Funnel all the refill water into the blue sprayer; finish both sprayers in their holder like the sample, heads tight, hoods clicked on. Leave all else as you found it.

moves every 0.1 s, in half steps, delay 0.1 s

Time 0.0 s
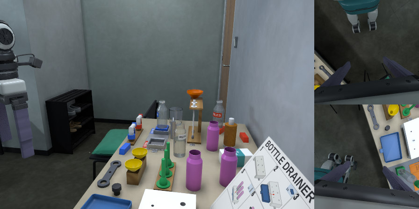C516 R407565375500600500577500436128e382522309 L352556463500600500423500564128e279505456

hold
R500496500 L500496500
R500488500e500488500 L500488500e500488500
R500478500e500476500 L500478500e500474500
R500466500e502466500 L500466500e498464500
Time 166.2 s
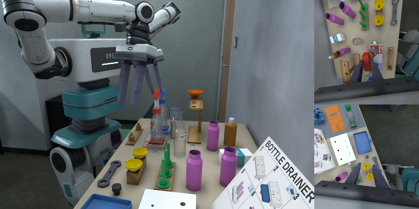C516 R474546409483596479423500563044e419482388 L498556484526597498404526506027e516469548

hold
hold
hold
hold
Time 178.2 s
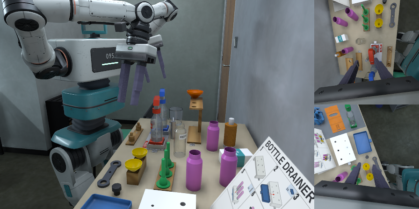C516 R474546409483596479423500563044e419482388 L497542484526597498404526506061e512465552

hold
hold
hold
hold
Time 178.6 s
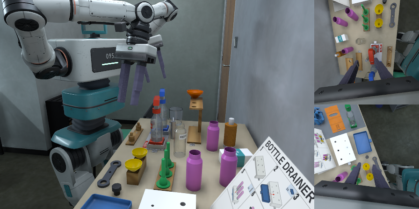C516 R474546409483596479423500563044e419482388 L497542484526597498404526506061e512465552

hold
hold
hold
hold
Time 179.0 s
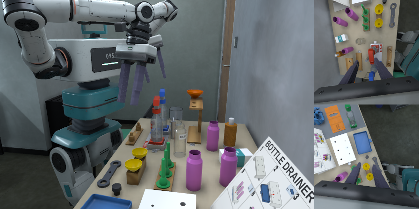C516 R474546409483596479423500563044e419482388 L497542484526597498404526506061e512465552

hold
hold
hold
hold
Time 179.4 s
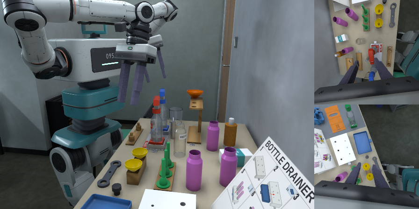C516 R474546409483596479423500563044e419482388 L497542484526597498404526506061e512465552

done
